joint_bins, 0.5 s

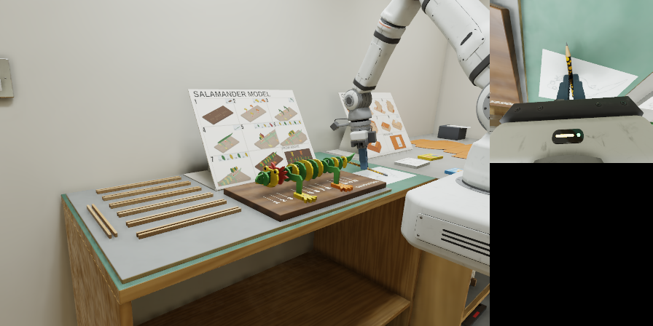R joints 21 39 111 -12 39 -32, 483 -198 32, -18 -7 -98, 36 -93 0, 6. Torso joints 546. Base. Camera -96 776 293, 76 -60 -24, -62 -79 2

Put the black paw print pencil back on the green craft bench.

128 135 127 126 123 130 9 128 128 128 128
